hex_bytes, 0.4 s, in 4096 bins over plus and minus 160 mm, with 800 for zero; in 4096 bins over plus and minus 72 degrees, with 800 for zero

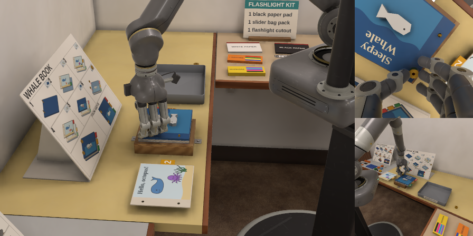R -91 723 1138, 0 100 0, 43 0 -90, 15, tips 0 -20 175, 30 16 176, 0 19 178, -30 16 176. Base. Camera 804, -1 52 85, 100 1 0

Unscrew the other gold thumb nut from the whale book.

8018017FF803800506DE380079781680082380280085680F8008157FC800800800
